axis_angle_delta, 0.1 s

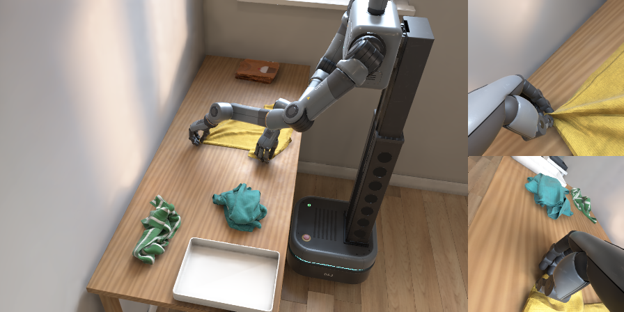R 376 218 17, 0 0 -100, 49 87 0, 14, tips 17 32 123, 25 63 125, 6 62 124, -14 63 121. L 684 169 24, 0 0 -100, -99 17 0, 0, tips 18 -44 121, 25 -58 124, 6 -55 123, -13 -52 121. Base. Camera 265 1555 1208, 14 -73 -66, -98 -20 1

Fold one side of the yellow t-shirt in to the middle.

right position: 0.0 -0.1 -0.4; rotation: -0.74 0.66 -0.11 0.2; gripper: 0.5; thumb: 0.0 0.8 -0.1; index: 0.0 -0.5 -0.1; middle: 0.0 -0.2 0.0; ring: 0.1 -0.6 0.0
left position: 0.1 0.0 0.0; thumb: 0.4 -2.6 -1.4; index: -0.2 2.0 -0.9; middle: 0.0 0.7 -0.3; ring: 0.0 0.0 0.0
base: 0.0 0.0 0.0
